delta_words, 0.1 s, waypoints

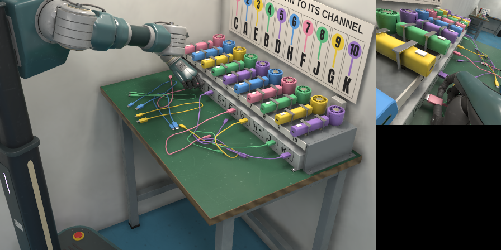R 34 864 1583, 33 92 21, 60 -3 -80, 4, tips 17 33 106, 20 60 108, 7 46 63, -10 43 56, -22 42 51. Base. Camera 892, 0 55 83, 100 0 0

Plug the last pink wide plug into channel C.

R right 3 up 1 away 2 tipaway 0 close 4t504519489i502481487m500500499r500500500l500500500 B500500500
